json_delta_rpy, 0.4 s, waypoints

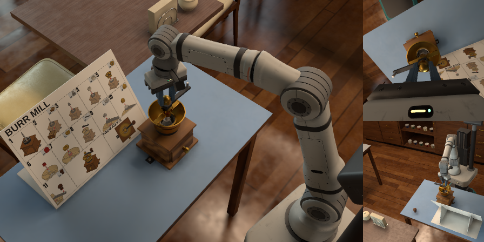R 546 183 235, 0 0 -100, 17 99 0, 27. Camera -115 705 1245, 45 -40 -80, -65 -76 1

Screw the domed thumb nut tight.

{"arm": {"position": {"x": -0.7, "y": 0.4, "z": 0.1}, "rotation": {"roll": 0.0, "pitch": 0.0, "yaw": -50.8}, "grip": 0.13}}
